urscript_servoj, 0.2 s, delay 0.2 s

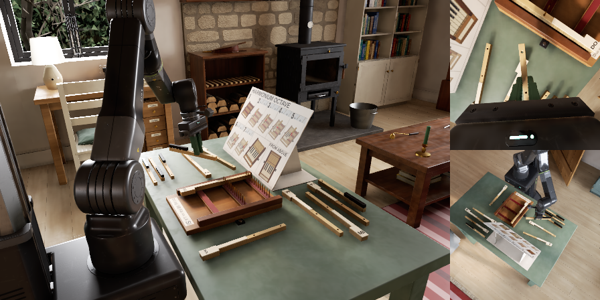R joints -57 44 85 -11 56 -59, 415 373 101, 9 -14 -99, -85 -53 0, 11. Torso joints 431. Base. Camera -6 -685 581, 41 82 -39, 89 -46 -3
servoj([-1.0004, 0.7636, 1.4788, -0.1834, 0.9758, -1.0256])
rq_move(229)
set_torso([0.431])
set_base([0.000, 0.000, 0.0000])

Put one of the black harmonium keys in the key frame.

servoj([-0.8514, 0.6465, 1.6708, -0.2268, 0.8031, -1.5966])
rq_move(255)
